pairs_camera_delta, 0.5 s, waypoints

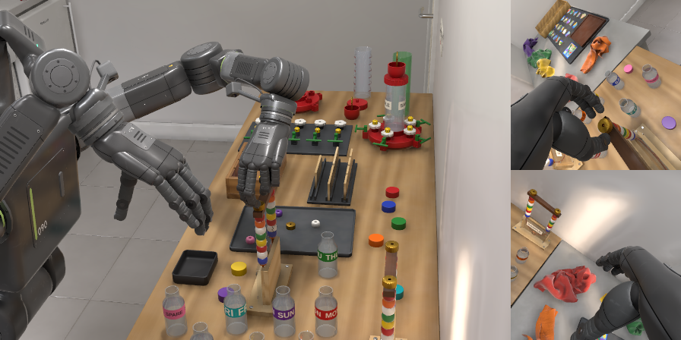R -124 60 955, 5 89 46, 98 4 -20, 96, tips 15 -12 123, 21 106 124, 4 106 125, -13 107 122, -28 104 102. L 5 46 1346, 5 88 46, 45 -44 78, 29, tips 15 -25 124, 24 -69 125, 7 -69 125, -10 -40 66, -21 -39 59. Base. Camera 914, -5 -89 -46

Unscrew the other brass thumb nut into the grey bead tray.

R: position x=+0 y=+0 z=+0 | L: position x=+1 y=+11 z=+6 rotation rx=+0.0 ry=+0.0 rz=-0.1 grip=-1 thumb thumb_x=+0 thumb_y=+0 thumb_z=+0 index index_x=+0 index_y=+1 index_z=+0 middle middle_x=+0 middle_y=+0 middle_z=+0 ring ring_x=+0 ring_y=+0 ring_z=+0 little little_x=+0 little_y=+0 little_z=+0 | base forward=+0 left=+0 turn_left=+0.0
